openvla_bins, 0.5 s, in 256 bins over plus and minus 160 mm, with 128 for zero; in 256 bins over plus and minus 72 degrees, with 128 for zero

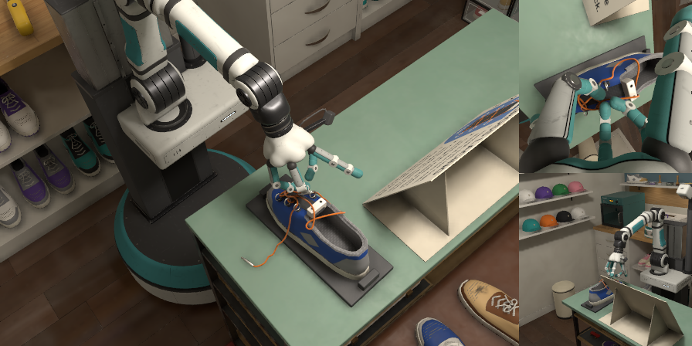R 99 23 1173, 40 73 55, -55 67 -50, 12, tips 0 -14 132, 111 -36 131, 8 12 133, -9 11 133, -113 -37 129. Base. Camera 1114, -8 -58 -81

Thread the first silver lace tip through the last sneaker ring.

113 116 121 101 58 84 20 128 128 128 128 128 128 128 128 128 128 128 128 128 128 128 128 128 128
